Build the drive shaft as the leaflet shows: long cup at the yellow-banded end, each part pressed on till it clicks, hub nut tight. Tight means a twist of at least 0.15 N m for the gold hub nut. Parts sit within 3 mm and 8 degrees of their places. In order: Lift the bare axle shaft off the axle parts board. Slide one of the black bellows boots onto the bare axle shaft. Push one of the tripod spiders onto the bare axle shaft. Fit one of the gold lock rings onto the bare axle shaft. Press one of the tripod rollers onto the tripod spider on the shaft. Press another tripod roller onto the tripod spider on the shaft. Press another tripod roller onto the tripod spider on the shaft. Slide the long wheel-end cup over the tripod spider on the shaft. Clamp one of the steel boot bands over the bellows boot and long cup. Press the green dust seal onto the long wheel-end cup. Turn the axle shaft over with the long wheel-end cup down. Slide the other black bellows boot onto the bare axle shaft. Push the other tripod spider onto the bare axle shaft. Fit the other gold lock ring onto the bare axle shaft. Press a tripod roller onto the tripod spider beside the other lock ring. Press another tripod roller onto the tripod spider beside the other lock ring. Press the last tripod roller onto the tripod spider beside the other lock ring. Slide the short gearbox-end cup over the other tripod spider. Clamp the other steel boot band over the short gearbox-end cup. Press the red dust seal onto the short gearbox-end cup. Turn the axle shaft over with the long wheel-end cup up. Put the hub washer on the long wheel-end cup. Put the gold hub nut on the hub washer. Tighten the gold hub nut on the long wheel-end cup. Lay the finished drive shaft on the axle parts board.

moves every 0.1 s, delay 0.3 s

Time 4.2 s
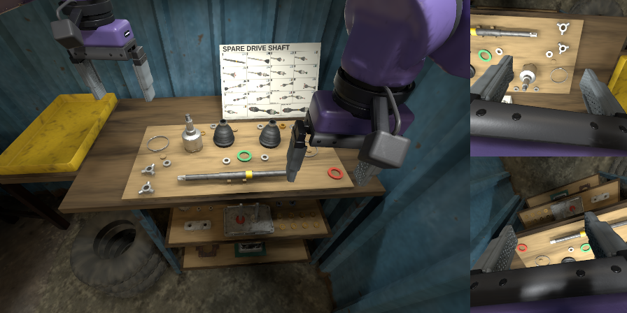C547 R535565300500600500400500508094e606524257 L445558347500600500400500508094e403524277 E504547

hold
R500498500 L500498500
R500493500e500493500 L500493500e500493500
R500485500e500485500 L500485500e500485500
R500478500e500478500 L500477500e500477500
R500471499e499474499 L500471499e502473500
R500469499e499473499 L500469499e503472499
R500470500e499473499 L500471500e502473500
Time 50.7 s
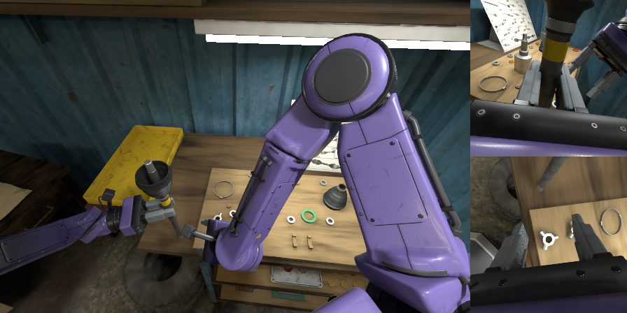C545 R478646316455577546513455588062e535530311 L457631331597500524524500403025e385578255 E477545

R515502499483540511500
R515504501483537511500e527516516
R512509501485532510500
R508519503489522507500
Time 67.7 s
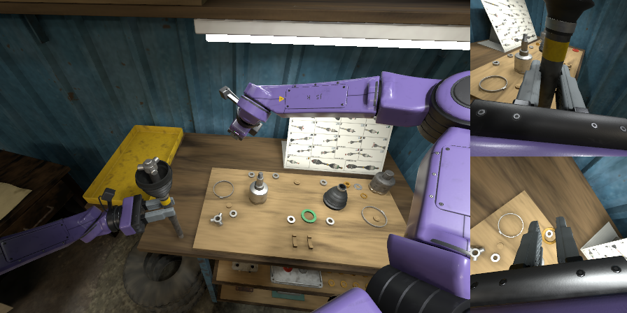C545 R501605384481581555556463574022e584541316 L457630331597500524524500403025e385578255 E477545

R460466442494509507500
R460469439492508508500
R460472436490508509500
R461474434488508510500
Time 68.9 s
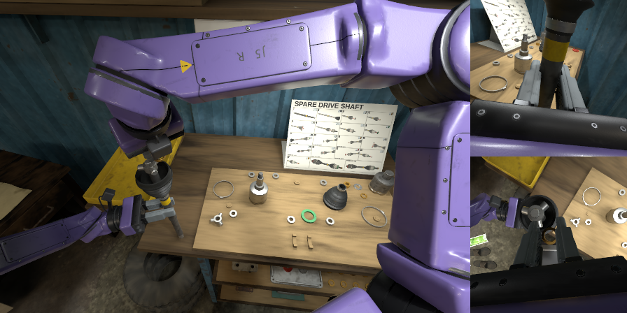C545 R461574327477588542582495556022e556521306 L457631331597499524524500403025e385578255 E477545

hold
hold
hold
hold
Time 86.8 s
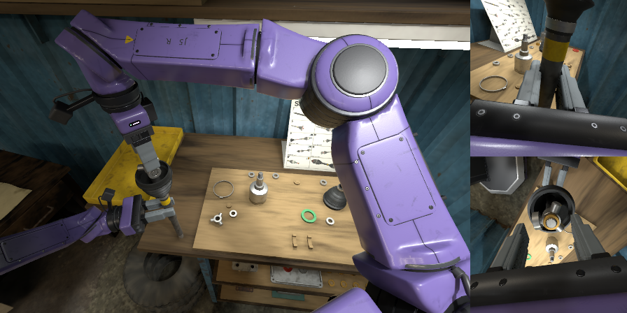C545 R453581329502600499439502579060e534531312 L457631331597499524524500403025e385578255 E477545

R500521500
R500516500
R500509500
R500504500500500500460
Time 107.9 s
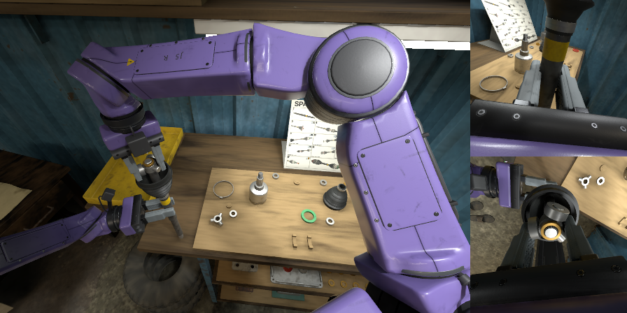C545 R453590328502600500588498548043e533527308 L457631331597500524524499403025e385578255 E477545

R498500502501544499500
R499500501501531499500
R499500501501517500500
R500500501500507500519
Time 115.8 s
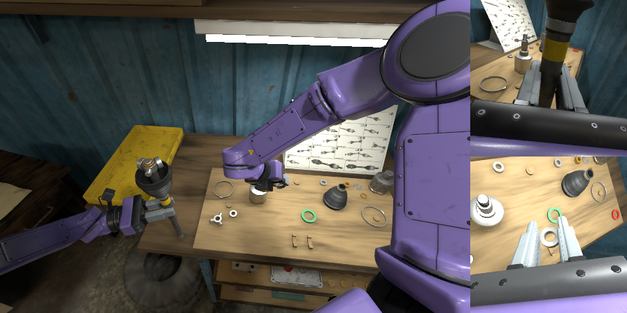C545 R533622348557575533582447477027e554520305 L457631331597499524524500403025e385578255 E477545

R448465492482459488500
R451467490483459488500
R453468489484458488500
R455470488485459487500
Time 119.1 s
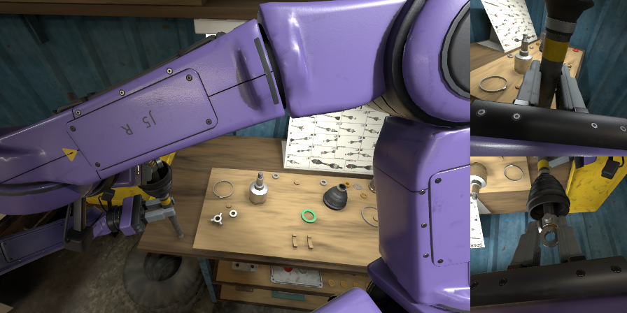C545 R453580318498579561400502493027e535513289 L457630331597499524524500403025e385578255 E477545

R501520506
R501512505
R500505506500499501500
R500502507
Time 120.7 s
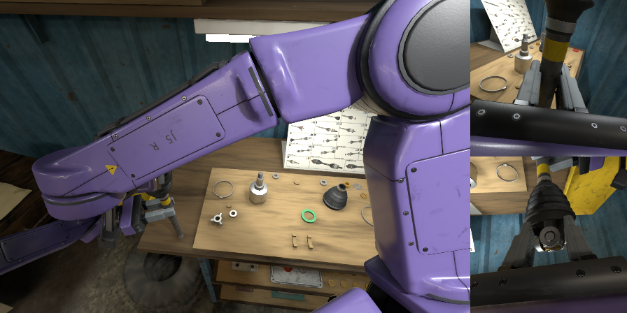C545 R454590323494578563401502488042e534516294 L457630331597499524524500403025e385578255 E477545

R500490498
R500477495
R501467492499502501518
R501466493496508504500
R500472496491515509500
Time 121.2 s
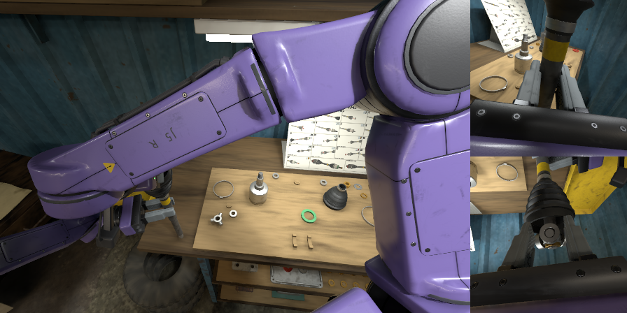C545 R454588323494578563401502488042e535515294 L457630331597499524524500403025e385578255 E477545

R499484504485526515500
R499494509481535519500e501507515
R499501512478541520500e498511518
R499503512478545519500
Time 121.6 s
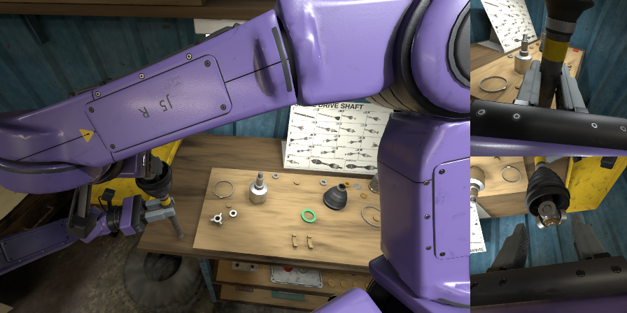C545 R454577321495581558400495500060e538513292 L457630331597499524524500403025e385578256 E477545

R498503512478547516500
R498503512478548513500
R498503512478548510500
R498503512479547507500
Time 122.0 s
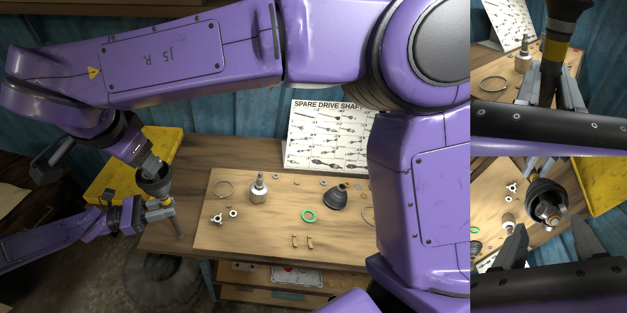C545 R454577324499593537417479551060e538516297 L457630331597500524524500403025e385578255 E477545

R499505510482542504500
R499508508486535502500
R499509505491522500500
R499508503495512500500
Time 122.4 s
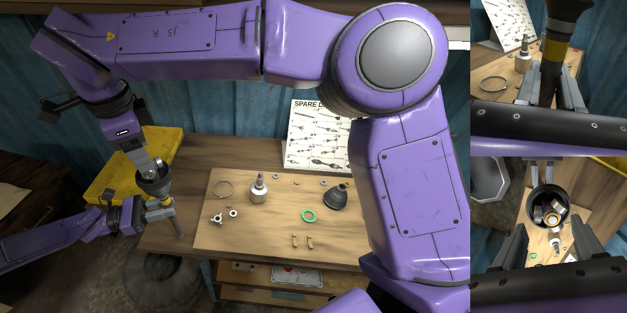C545 R453578328501599511462491592060e535522303 L457630331597499524524500403025e385578255 E477545

R500505501
hold
hold
hold
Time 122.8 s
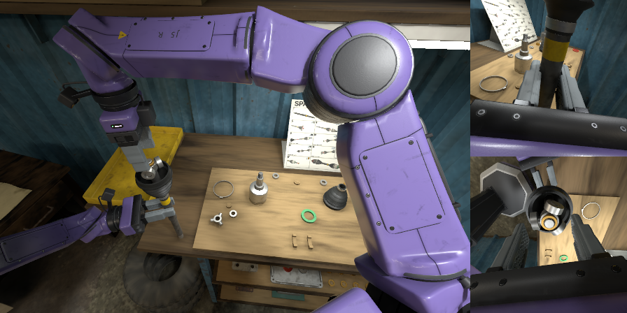C545 R453581330502600499488501599060e532526307 L457630331597499524524500403025e385578255 E477545

R500504500
R499509500501501500500
R499516500501502500500
R500521500e500502503
R500520500500502500500
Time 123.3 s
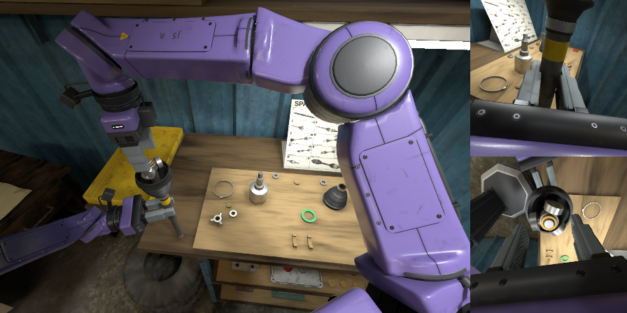C545 R453581330502600499488501599060e532526307 L457630331597499524524500403025e385578255 E477545

R500516500
R500509500
hold
hold
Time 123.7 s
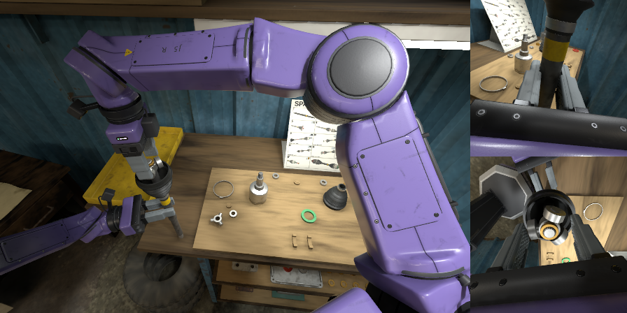C545 R453588330502600500490500600060e533527308 L457631331597499524524500403025e385578255 E477545

hold
R500500500500500500460
R500500500500500500460
R500500500500500500460
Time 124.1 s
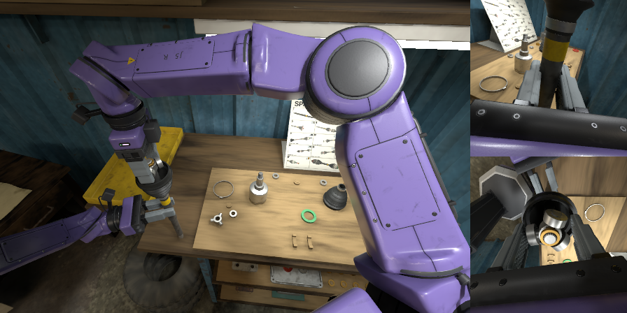C545 R453590330502600500491500600060e533528309 L457631331597499524524500403025e385578255 E477545

R500500501500500500460
R500500501500500500460
R500500501500500500460
hold
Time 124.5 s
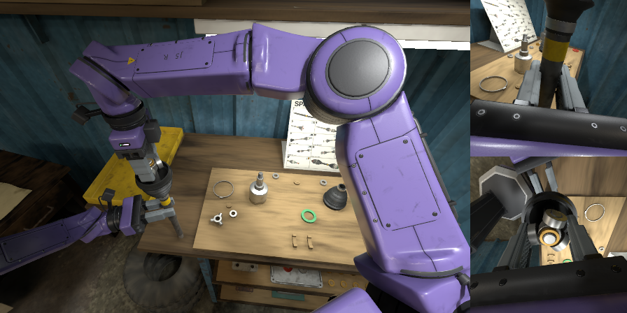C545 R453590330502600500491500600049e533528309 L457631331597499524524500403025e385578255 E477545

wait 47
R500500500500500500513
hold
hold
hold
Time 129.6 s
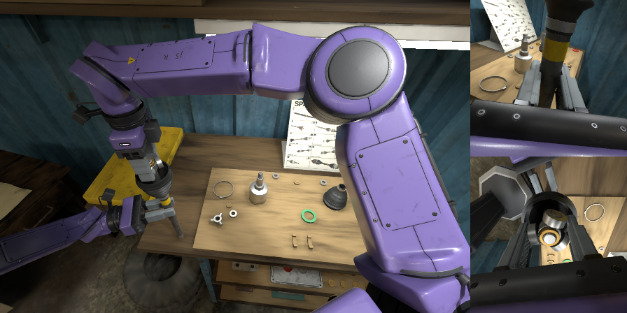C545 R453590330502600500491500600049e533528309 L457631331597499524524500403025e385578255 E477545

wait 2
R500496500
R499489500
R499475500
R499464500
R502457500499499500500
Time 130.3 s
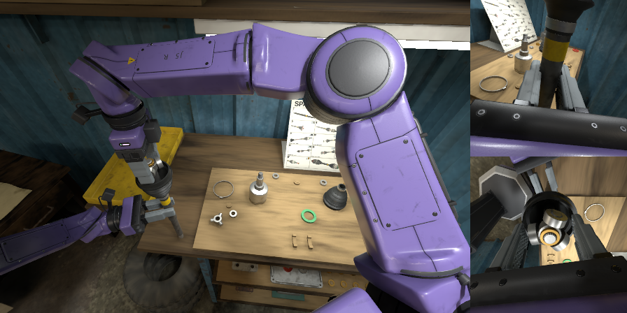C545 R453590330502600500491500600062e533528309 L457631331597499524524500403025e385578255 E477545

R507461500499498500494
R521482499497496502500
R536506498495494503500
R551529497493492504500
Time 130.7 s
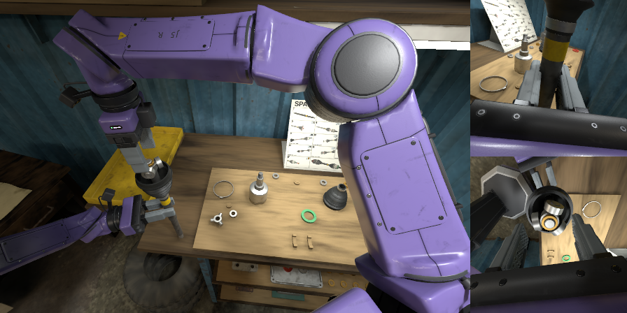C545 R453579330502600500491500600062e532525306 L457631331597499524524500403025e385578255 E477545

R560540498492491505500
R563546500491490507500e573518520
R563548503490489508500e572525516
R562548507490489509500
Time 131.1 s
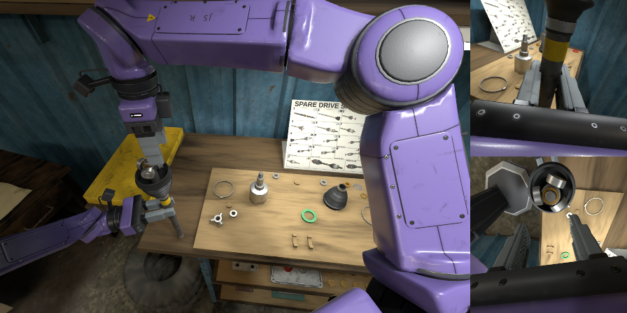C545 R463577329499600495484504599056e545524308 L457631331597499524524500403025e385578256 E477545

R561547512490489510500
R560545518490489511500
R559544524490488512500
R556542530490488514500
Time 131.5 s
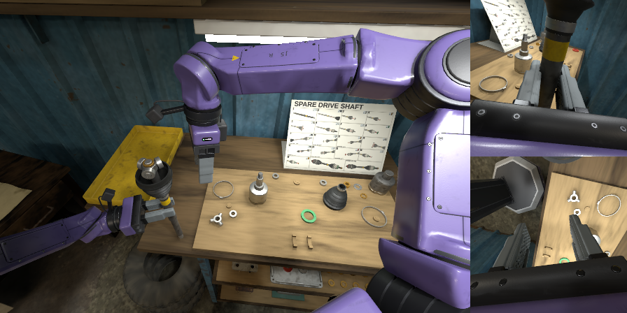C545 R485594330490598484471513595056e570532314 L457631331597499524524500403025e385578255 E477545

R553540537490488516500
R549536544491489518500
R545533551491490519500
R541528557492490521500
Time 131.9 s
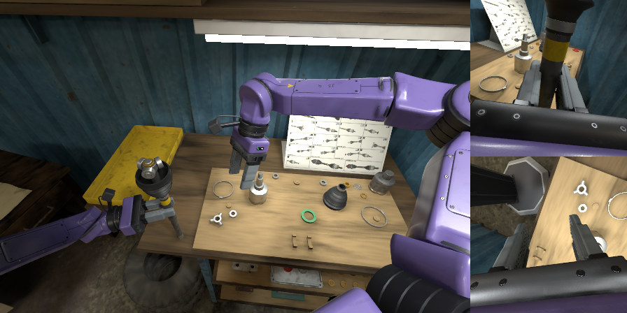C545 R506609337478593470455518588056e591547315 L457631331597500524524500403025e384578255 E477545

R536525561493491522500
R529521561495492522500
R523520557496493521500
R512522543498495517500
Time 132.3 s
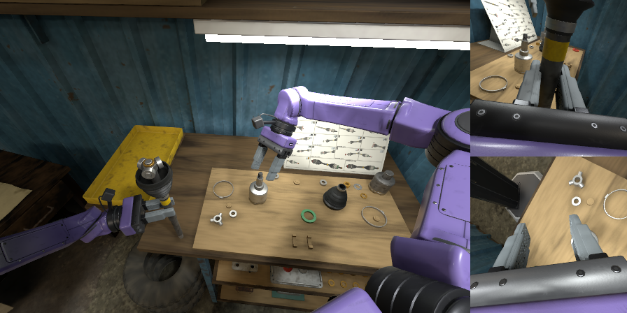C545 R522621354463582456441515579056e596558316 L457631331597500524524500403025e384578255 E477545

R503527525499497511500
R497525510500499506500
R496519502
R496510500
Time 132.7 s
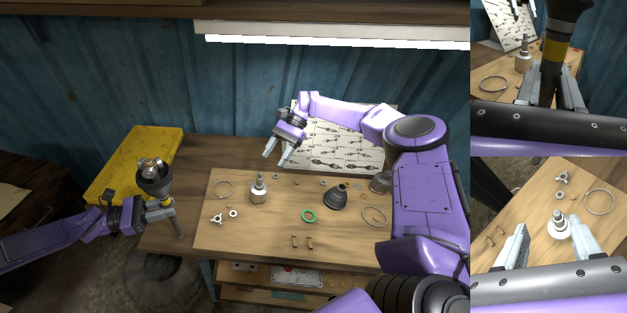C545 R532628373448567447431503573056e583568325 L457631331597500524524500403025e384578255 E477545

hold
hold
hold
R500500500
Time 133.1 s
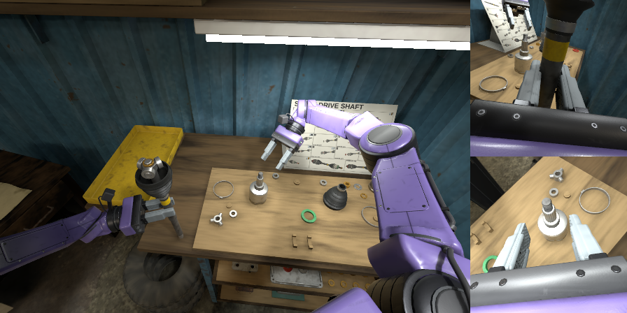C545 R531636376445564447431500572056e579574327 L457631331597499524524500403025e385578255 E477545

hold
R499502499
R496505496
R490511491
R485518485
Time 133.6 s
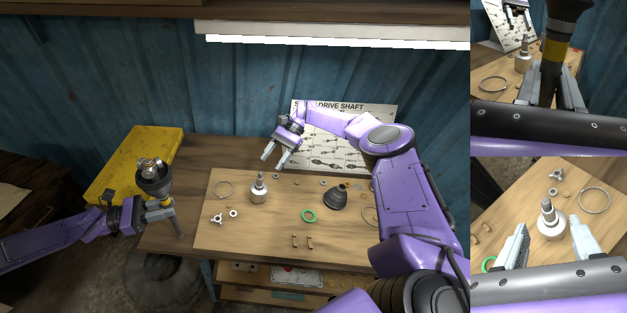C545 R531636376445564447431500572056e579574327 L457631331597499524524500403025e385578255 E477545

R481522482
R481523480
R483520483
R487515487500500500500
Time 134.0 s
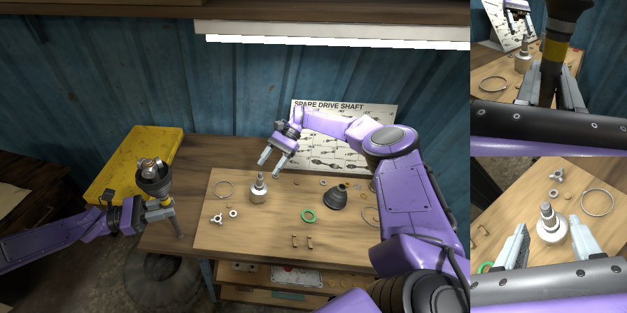C545 R528640372445564447431500572056e580574327 L457631331597499524524500403025e385578255 E477545

R491510492
R494506495
hold
R499501500500500500460
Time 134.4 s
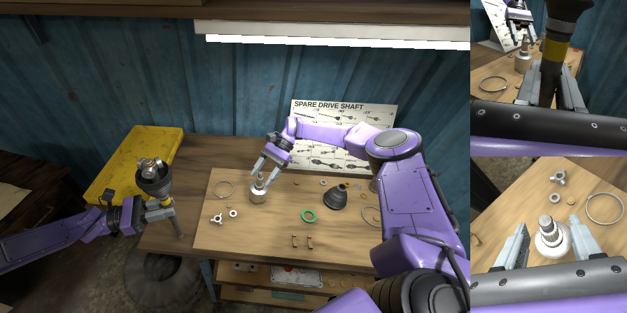C545 R522647367445564447430500572056e582576326 L457631331597499524524500403025e385578255 E477545

R500501500500500500460
R500500500500500500460
R500500500500500500490
R500500500500500500490
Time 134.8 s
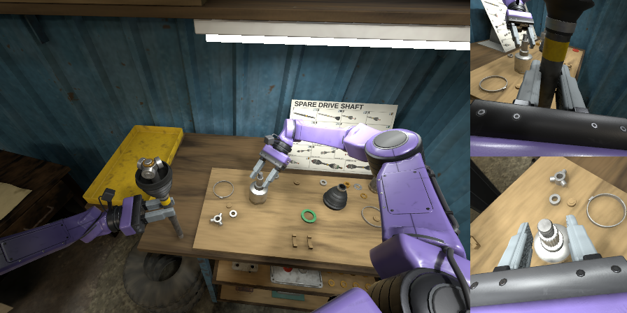C545 R521648366445564447430500572033e582576326 L457631331597499524524500403025e385578255 E477545

R500497500500500500490
R500493500
R499481499
R498466496
R491455485501501500500
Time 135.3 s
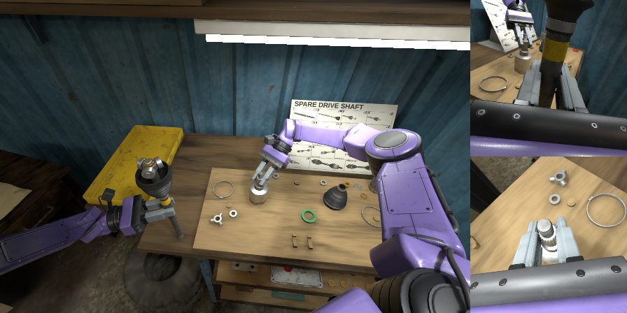C545 R521648365445564447430500572024e582576326 L457631331597500524524500403025e385578255 E477545

R486448473501502499500
R478447459501503499500e532476480
R473447451501503499500e532479477
R470448446501505499500e530482476
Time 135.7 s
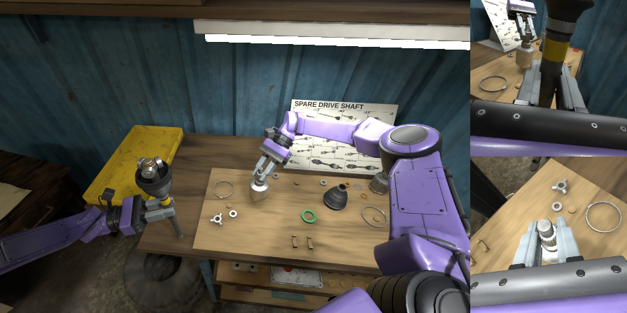C545 R520638362446566448431500572024e586571324 L457631331597500524524499403025e384578255 E477545

R469446445500507499500e527488477
R469445446500509499500e523491479
R468444448501510500500e518493482
R468443451501512500500e514490484
